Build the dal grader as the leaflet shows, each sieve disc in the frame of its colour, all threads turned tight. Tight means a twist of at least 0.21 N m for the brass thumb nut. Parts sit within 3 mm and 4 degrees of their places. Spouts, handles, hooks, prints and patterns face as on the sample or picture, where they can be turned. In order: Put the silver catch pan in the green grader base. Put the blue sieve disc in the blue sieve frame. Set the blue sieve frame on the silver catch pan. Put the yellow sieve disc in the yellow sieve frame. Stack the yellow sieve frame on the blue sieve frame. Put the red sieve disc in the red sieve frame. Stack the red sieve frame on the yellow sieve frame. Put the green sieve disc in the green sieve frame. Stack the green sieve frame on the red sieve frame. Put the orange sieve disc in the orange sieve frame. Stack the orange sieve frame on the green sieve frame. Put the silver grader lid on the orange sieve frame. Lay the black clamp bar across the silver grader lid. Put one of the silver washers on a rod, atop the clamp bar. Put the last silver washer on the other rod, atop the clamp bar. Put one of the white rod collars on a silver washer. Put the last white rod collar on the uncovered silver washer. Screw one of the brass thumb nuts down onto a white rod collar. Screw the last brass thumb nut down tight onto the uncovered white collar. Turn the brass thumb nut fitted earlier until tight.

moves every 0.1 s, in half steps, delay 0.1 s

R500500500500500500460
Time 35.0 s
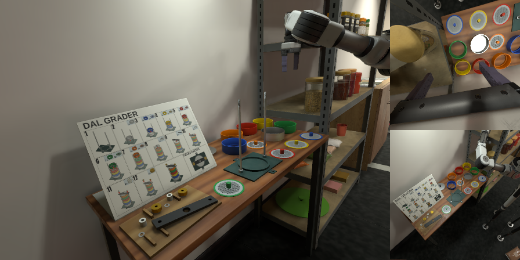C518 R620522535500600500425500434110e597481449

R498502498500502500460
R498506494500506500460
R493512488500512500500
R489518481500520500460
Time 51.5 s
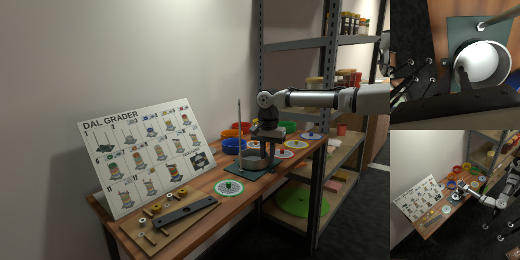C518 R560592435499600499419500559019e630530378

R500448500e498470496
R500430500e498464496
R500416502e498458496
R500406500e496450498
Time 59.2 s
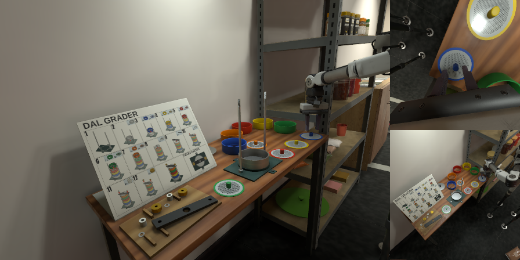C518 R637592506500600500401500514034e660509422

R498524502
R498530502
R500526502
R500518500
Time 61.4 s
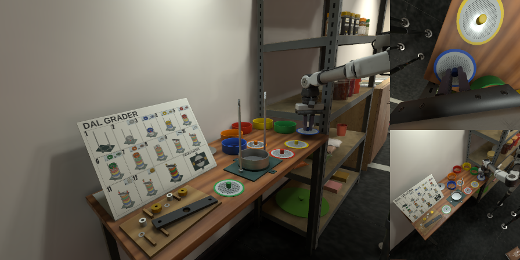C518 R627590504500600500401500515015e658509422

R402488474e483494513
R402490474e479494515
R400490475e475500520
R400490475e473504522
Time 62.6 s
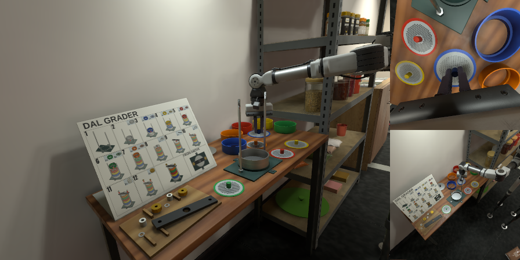C518 R562583488501600500401501515015e637512444

R404490476e453514575
R416502477e457518577
R433510482e461518577
R457518491
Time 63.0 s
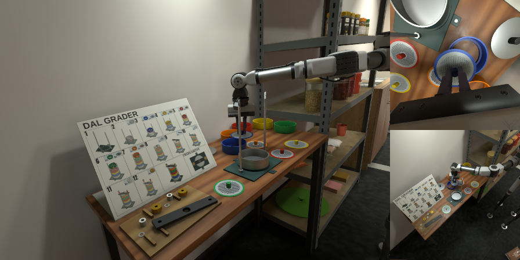C518 R542582483501600501401501515015e628515460

R480520495
R494514496500498500500
hold
R500500500500500500500
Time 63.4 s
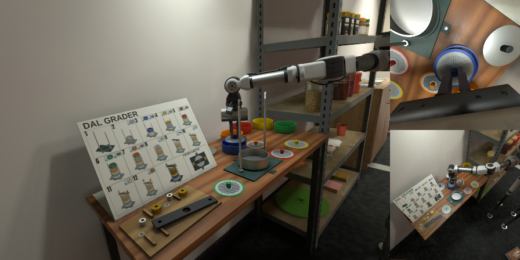C518 R538586482501600500401500514015e626517465

hold
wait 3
R500502502
R496504504498500500500
R494506504
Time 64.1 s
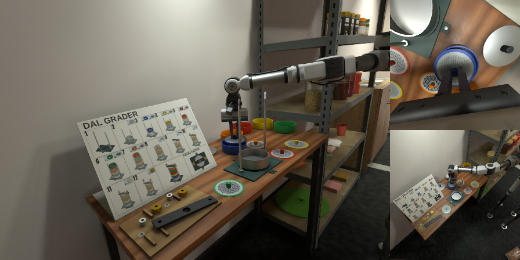C518 R538586482500600500401500514015e626518465

R494506502498500502500
R496508502
R498510500
R498512500
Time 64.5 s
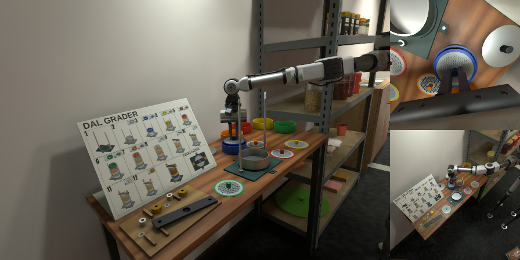C518 R537588483499600499401500514015e626519467

R500510500
R500510502
R500510500
R500510500
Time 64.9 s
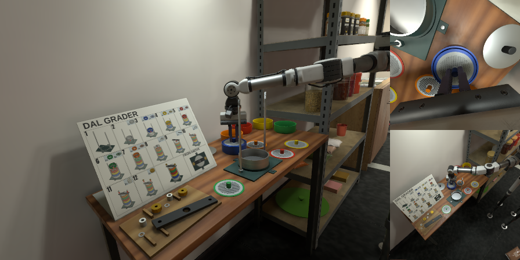C518 R537590483499600499401500514015e625520467

R500510500
R500510500
R500510500
R500510500
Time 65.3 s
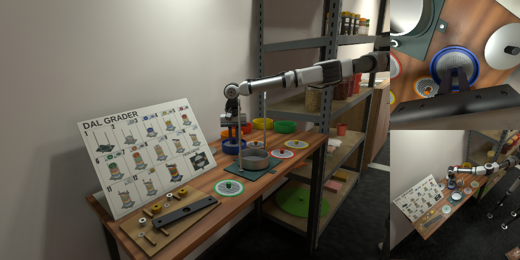C518 R537592483500600499401500514015e625521468

R500510500
R500510500
R500512500
R500512500
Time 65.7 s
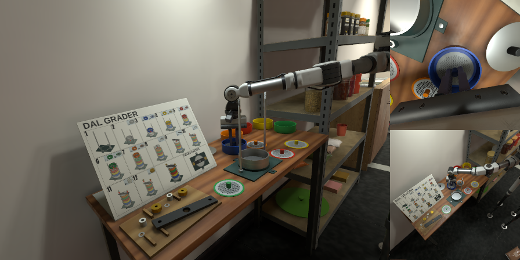C518 R537595483500600499401500514015e625523468

R500510500
R500508500
R500508500
R500508500
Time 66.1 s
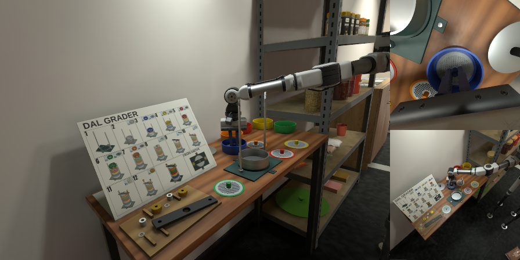C518 R537597483499600499401500514015e625524468

hold
hold
hold
R500502500500500500510
R500502500500500500507
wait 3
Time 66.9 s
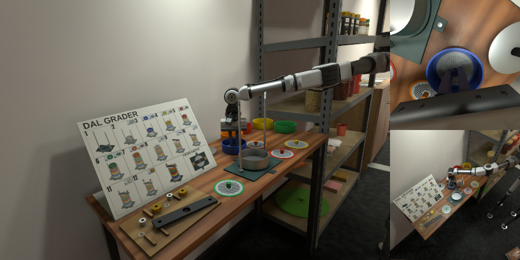C518 R537597483500600499401500514018e625524469

hold
R500496500
R500486500
R502470500
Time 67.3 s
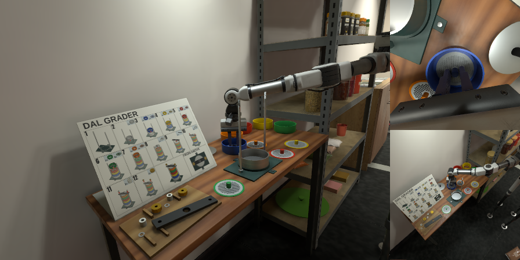C518 R537597483500600499401500514022e625524468

R504452500e501466484
R522452497e511464455
R554466492e534466414
R565492490502500498500
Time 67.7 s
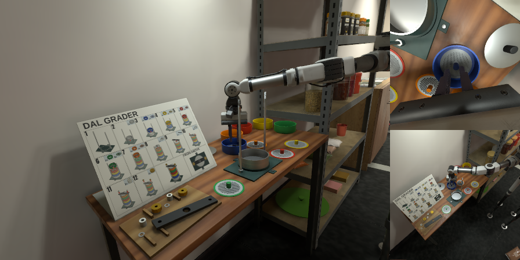C518 R540588483500600499401500514022e629517458

R552516493
R530536498
R512542499
R504538498
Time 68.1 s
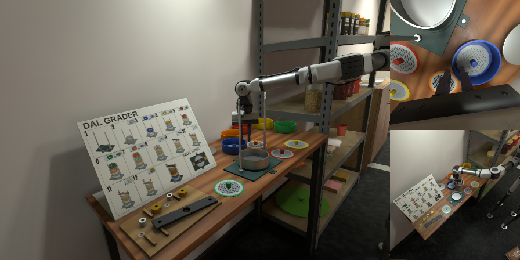C518 R550592481500600500401500514022e633519450

R500530498
R500518500
R500508502
R500502500
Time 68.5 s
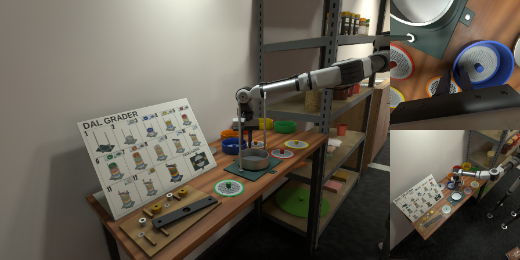C518 R550597481500600500401500514022e633521450

R500500500
hold
R500500500500500500478
hold
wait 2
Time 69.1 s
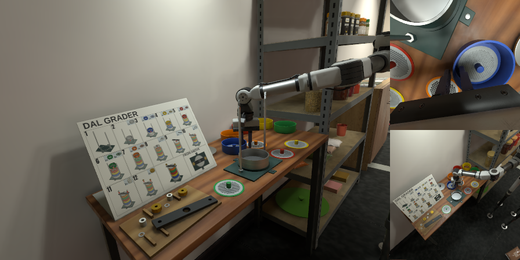C518 R550597481500600500401500514015e633521450

hold
hold
R500492500
R500480500
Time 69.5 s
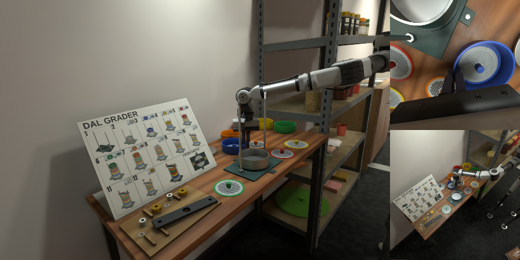C518 R550597481500600500401500514004e633521450

R500460500e504476494
R500438500e503460492
R500416498e505456492
R498400494e504450496
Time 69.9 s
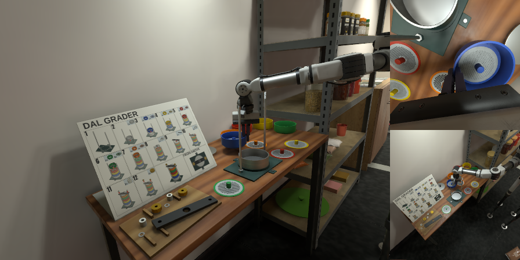C518 R550584481500600500401500514004e634514449

R495394490500504500500e506448498
R493392486500506500500e506450502
R490396473500508500500e502452506
R485402459500510500500e501458510
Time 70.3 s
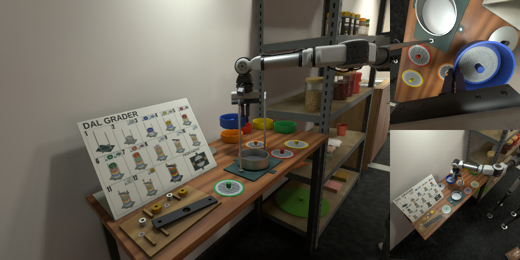C518 R549561477500600500402500518004e635503449

R480424437500516500500e495470514
R477452417500522500500e493488514
R487474401500528500500e498492502
R507484397500530500500
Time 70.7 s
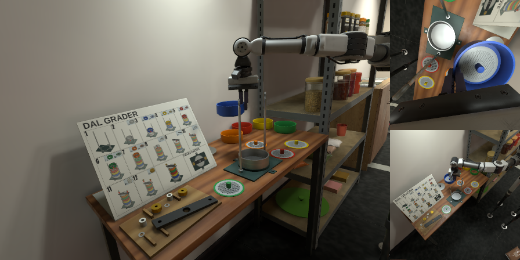C518 R544550460501600500406500534004e634499451

R534488402500530500500
R556496410498530500500
R561522428498526500500
R553558446500520500500e554522432
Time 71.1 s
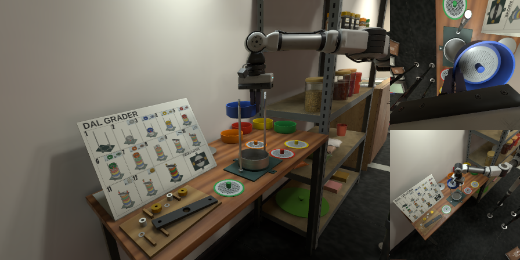C518 R554550441500600499415500553004e645499437

R536588466502512498500e535534456
R521602479500506500500e520544471
R511600489500504500500e509548483
R506590496e505546492
